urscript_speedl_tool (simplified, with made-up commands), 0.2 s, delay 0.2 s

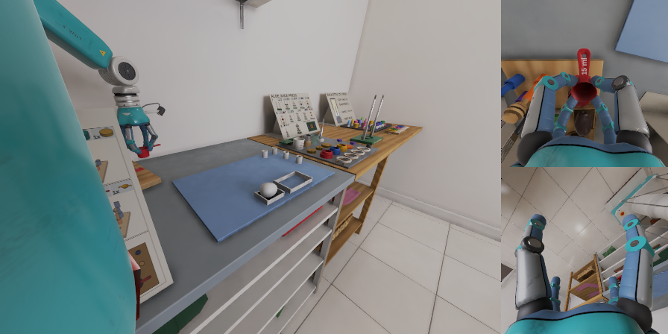R 506 -54 -173, 0 100 0, -64 0 77, 126, tips 0 -73 123, 72 0 123, 0 72 123, -72 0 123. L -349 172 512, 1 100 0, 99 -1 11, 32, tips 0 22 123, 23 0 123, 0 -23 122, -22 0 123. Base. Head 50 25. Camera 292, 0 42 91, 100 0 0

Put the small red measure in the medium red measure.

right: speedl(in_tool([0.009, 0.000, -0.003, 0.00, -0.01, 0.00]), a=5)
right: rq_move(0)
right: set_thumb([0.000, 0.000, 0.000])
right: set_index([0.000, 0.000, 0.000])
right: set_middle([0.000, 0.000, 0.000])
right: set_ring([0.000, 0.000, 0.000])
left: speedl(in_tool([-0.005, -0.007, -0.002, 0.00, 0.00, 0.00]), a=5)
left: rq_move(221)
left: set_thumb([0.000, 0.000, 0.000])
left: set_index([0.000, 0.000, 0.000])
left: set_middle([0.000, 0.000, 0.000])
left: set_ring([0.000, 0.000, 0.000])
set_base([-0.129, 0.001, 0.02])
set_head([0.00, 0.00])
